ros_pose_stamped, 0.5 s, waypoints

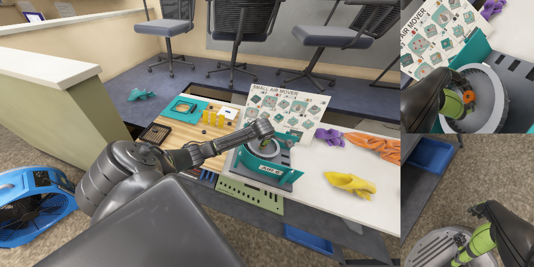R 141 -260 500, 16 70 -69, 54 -65 -53, 96, tips 15 -12 123, 21 106 124, 4 106 125, -13 107 122, -28 104 102. L 597 193 868, 1 0 -100, -99 -15 -1, 20, tips 16 -31 123, 23 -66 124, 6 -67 125, -10 -40 63, -21 -39 57. Base. Head 50 47. Camera 72 61 1424, 44 53 -73, 77 -64 0
right_pose: {position: {x: 0.1408, y: -0.2601, z: 0.5002}, orientation: {x: -0.890, y: -0.235, z: -0.183, w: 0.346}}
right_gripper: {position: 0.0960}
right_thumb: {thumb_x: 0.0150, thumb_y: -0.0121, thumb_z: 0.1230}
right_index: {index_x: 0.0211, index_y: 0.1057, index_z: 0.1242}
right_middle: {middle_x: 0.0040, middle_y: 0.1064, middle_z: 0.1253}
right_ring: {ring_x: -0.0125, ring_y: 0.1068, ring_z: 0.1216}
right_little: {little_x: -0.0281, little_y: 0.1044, little_z: 0.1022}
left_pose: {position: {x: 0.5966, y: 0.1927, z: 0.8681}, orientation: {x: -0.760, y: 0.650, z: -0.006, w: 0.003}}
left_gripper: {position: 0.0204}
left_thumb: {thumb_x: 0.0162, thumb_y: -0.0312, thumb_z: 0.1235}
left_index: {index_x: 0.0231, index_y: -0.0662, index_z: 0.1242}
left_middle: {middle_x: 0.0059, middle_y: -0.0670, middle_z: 0.1246}
left_ring: {ring_x: -0.0097, ring_y: -0.0400, ring_z: 0.0629}
left_little: {little_x: -0.0206, little_y: -0.0388, little_z: 0.0567}
base: {forward: 0.0000, left: 0.0000, turn_left: 0.000}
head: {pan: 0.877, tilt: 0.813}

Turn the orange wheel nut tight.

right_pose: {position: {x: 0.1409, y: -0.2597, z: 0.5003}, orientation: {x: -0.889, y: -0.240, z: -0.184, w: 0.344}}
right_thumb: {thumb_x: 0.0149, thumb_y: -0.0120, thumb_z: 0.1231}
right_index: {index_x: 0.0211, index_y: 0.1056, index_z: 0.1243}
right_middle: {middle_x: 0.0039, middle_y: 0.1063, middle_z: 0.1253}
right_ring: {ring_x: -0.0126, ring_y: 0.1067, ring_z: 0.1216}
right_little: {little_x: -0.0282, little_y: 0.1043, little_z: 0.1022}
left_pose: {position: {x: 0.5966, y: 0.1927, z: 0.8681}, orientation: {x: -0.711, y: 0.703, z: -0.005, w: 0.002}}
left_gripper: {position: 0.0054}
left_thumb: {thumb_x: 0.0192, thumb_y: -0.0620, thumb_z: 0.1104}
left_index: {index_x: 0.0218, index_y: -0.0555, index_z: 0.1208}
left_middle: {middle_x: 0.0053, middle_y: -0.0501, middle_z: 0.1176}
left_ring: {ring_x: -0.0097, ring_y: -0.0400, ring_z: 0.0593}
left_little: {little_x: -0.0208, little_y: -0.0395, little_z: 0.0530}
base: {forward: 0.0000, left: 0.0003, turn_left: 0.000}
head: {pan: 0.866, tilt: 0.812}
